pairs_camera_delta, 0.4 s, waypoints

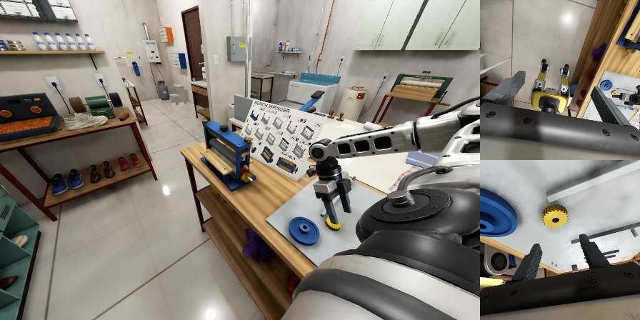R 314 168 499, 31 95 7, 84 -31 45, 64. L -245 -132 129, 0 82 57, 77 -36 53, 110. Base. Head -40 34. Camera 495, 0 -83 -56

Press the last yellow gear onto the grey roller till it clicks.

R: position x=-3 y=+36 z=+32 rotation rx=-0.5 ry=+0.0 rz=+0.0 | L: position x=+0 y=+0 z=+0 | base forward=+0 left=+0 turn_left=+0.0
